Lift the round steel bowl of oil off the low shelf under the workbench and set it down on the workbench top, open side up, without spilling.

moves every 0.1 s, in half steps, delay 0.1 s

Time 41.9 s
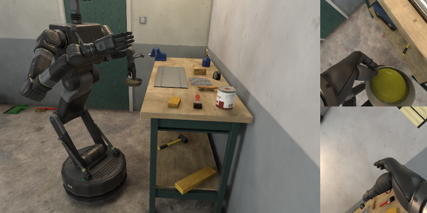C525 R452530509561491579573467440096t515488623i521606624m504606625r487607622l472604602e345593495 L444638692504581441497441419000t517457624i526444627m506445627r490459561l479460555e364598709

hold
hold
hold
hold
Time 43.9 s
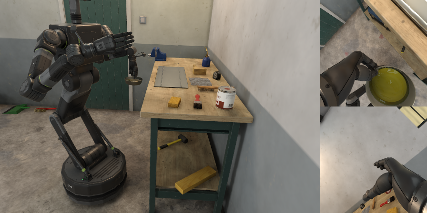C525 R452530509561491579573467440096t515488623i521606624m504606625r487607622l472604602e345593495 L447635691497581441487441420000t517457624i526444627m506445627r490459561l479460555e369597713

L532468484500526497500
L532468481502526496500
L535468479500528497500
L538468476499528499500e559474538
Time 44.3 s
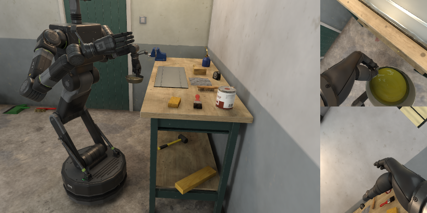C525 R452530509561491579573467440096t515488623i521606624m504606625r487607622l472604602e345593495 L452629689489582443472443423000t517457624i526444627m506445627r490459561l479460555e377596718

L541466471497528500500e569460545
L544466465497528500500e576466536
L550466460500528500500e587490515
L554466453500526500500
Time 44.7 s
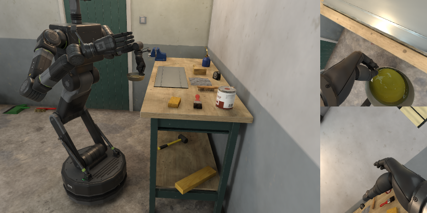C525 R452530509561491579573467440096t515488623i521606624m504606625r487607622l472604602e345593495 L459623683479581446457443431000t517457624i526445627m506445627r490459561l479460555e390590726

L556468446500522500500
L558468441497520500500
L564470433497518500500
L568472423497516500500
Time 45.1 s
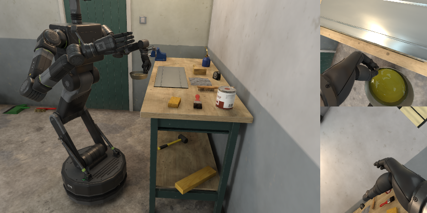C525 R452530509561491579573467440096t515488623i521606624m504606625r487607622l472604602e345593495 L470617674470582451446443438000t517457624i526444627m506445627r490459561l479460555e410587727

L568476418500512500500
L567478416500508500500
L560484426
L554488431
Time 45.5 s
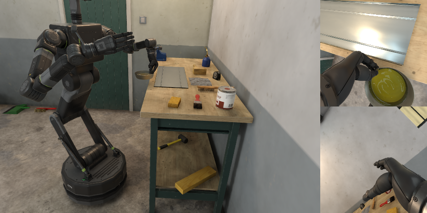C525 R453530509561491578573467440096t515488623i521606624m504606625r487607622l472604602e345593495 L483613658466582454440443444000t517457624i526444627m506445627r490459561l479460555e434576725

L548492434497500500500e565524443
L553494424e564548422
L559498416
R499498499 L563502409499498499500
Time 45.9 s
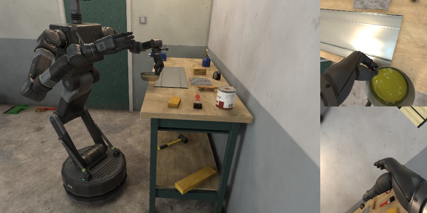C525 R453530509561491579573467440096t515488623i521606624m504606625r487607622l472604602e345593495 L494612645465581454440443444000t517457624i526444627m506445627r490459561l479460555e448577714

L560508409
L553516413499496499500
L548520423
L538528438e527508437
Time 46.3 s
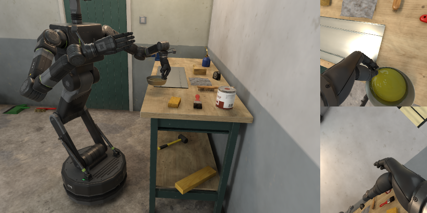C525 R453530509561491578573467440096t515488623i521606624m504606625r487607622l472604602e345593495 L506614627466582453441443443000t517457624i526445627m506445627r490459561l479460555e460585694

L529532452499498499500e519504455
L517536471
L511534482
L503528494500498497500
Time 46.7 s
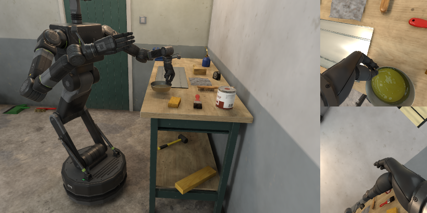C525 R453530509561491579573467440096t515488623i521606624m504606625r487607622l472604602e345593495 L512621617467582453441443443000t517457624i526444627m506445627r490459561l479460555e464586684

L500524497502498496500
L497518500503500497500
L497510500503500497500
L497506500503500497500
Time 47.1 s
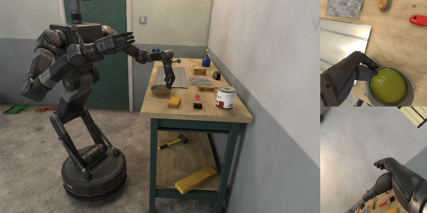C525 R453530509561491579573467440096t515488623i521606624m504606625r487607622l472604602e345593495 L513626616469583454440445441000t517457624i526444627m506445627r490459561l479460555e463588682

L497504500
L499502501
L499500501500500500500
hold
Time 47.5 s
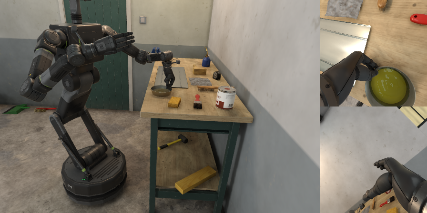C525 R453530509561491579573467440096t515488623i521606624m504606625r487607622l472604602e345593495 L513628616470584455440447441000t517457624i526444627m506445627r490459561l479460555e463589682

hold
hold
Lt501487495i500501500m500501500
Lt498518501i500501500m500501500
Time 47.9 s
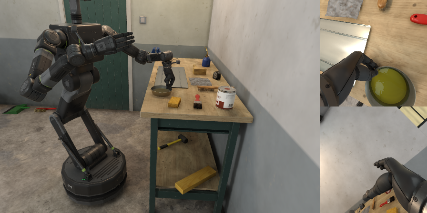C525 R453530509561491579573467440096t515488623i521606624m504606625r487607622l472604602e345593495 L513628616470584456440447440000t517457624i526444627m506446627r490459561l479460555e463589682

Lt500516500i500501500m500501500
Lt500516500
Lt499515499
Lt498508500m500499500
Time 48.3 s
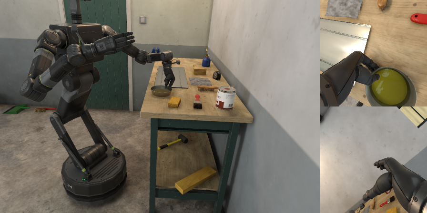C525 R453530509561491579573467440096t515488623i521606624m504606625r487607622l472604602e345593495 L513628616470584456440447440011t517472624i526445627m506446627r490459561l479460555e463589682

Lt498504500
L499498501501500499500
hold
Lt499500500
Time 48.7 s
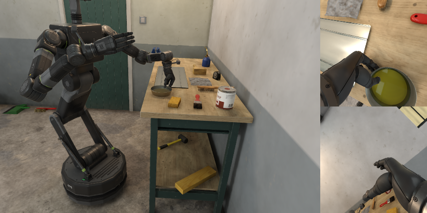C525 R453530509561491579573467440096t515488623i521606624m504606625r487607622l472604602e345593495 L513628616470584456440447440020t515479624i526445627m506445627r490459561l479460555e463589682

hold
hold
hold
Lt500501500
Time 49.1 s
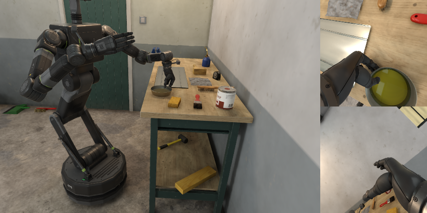C525 R453530509561491579573467440096t515488623i521606624m504606625r487607622l472604602e345593495 L513628616470585456439448440020t514479624i526445627m506445627r490459561l479460555e463589682

L496496501
hold
hold
hold
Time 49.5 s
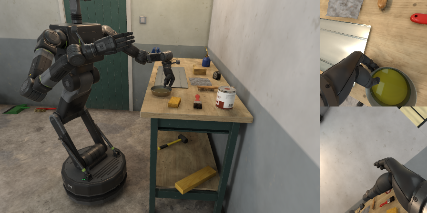C525 R453530509561491579573467440096t515488623i521606624m504606625r487607622l472604602e345593495 L513628616470585456439448440020t514480624i526445627m506445627r490459561l479460555e463589682

L504492507499500501500
L509486513
L512478513
L511470512
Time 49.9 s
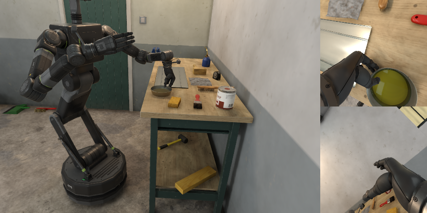C525 R453530509561491579573467440096t515488623i521606624m504606625r487607622l472604602e345593495 L514627617469584456440447440020t514480624i526445627m506445627r490459561l479460555e463588683

L512460516
L517452525
L527444535
L534440540
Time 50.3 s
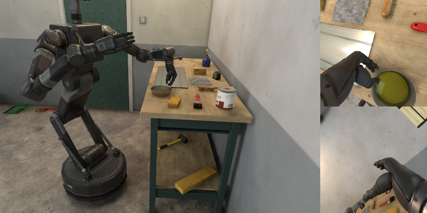C525 R453530509561491579573467440096t515488623i521606624m504606625r487607622l472604602e345593495 L517620620469584456440447440020t514480624i526445627m506445627r490459561l479460555e465585684

L534444540
L530452535
L520464528
L513474518
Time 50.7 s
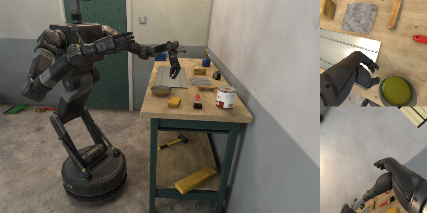C525 R453530509561491579573467440096t515488623i521606624m504606625r487607622l472604602e345593495 L524610628469584456440447440020t514480624i526445627m506445627r490459561l479460555e467579685

L505486509
hold
hold
hold
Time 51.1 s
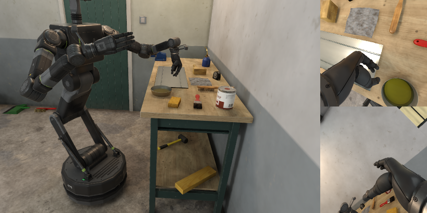C525 R453530509561491579573467440096t515488623i521606624m504606625r487607622l472604602e345593495 L526606630469584456440447441020t514480624i526445627m506445627r490459561l479460555e468577685

hold
hold
hold
hold
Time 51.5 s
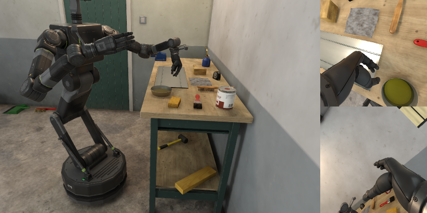C525 R453530509561491579573467440096t515488623i521606624m504606625r487607622l472604602e345593495 L526606630469584456440447440020t514480624i526445627m506445627r490459561l479460555e468577685

hold
hold
hold
hold
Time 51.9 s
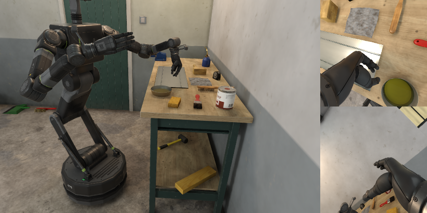C525 R453530509561491579573467440096t515488623i521606624m504606625r487607622l472604602e345593495 L526607630469584456440447440020t514480624i526445627m506445627r490459561l479460555e468577685

hold
hold
hold
hold
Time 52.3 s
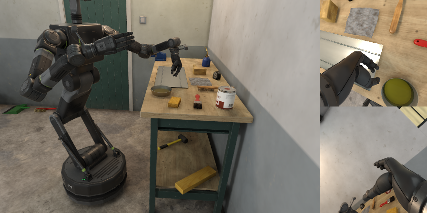C525 R453530509561491579573467440096t515488623i521606624m504606625r487607622l472604602e345593495 L526607630469584456440447440020t514480624i526445627m506445627r490459561l479460555e468577685

done
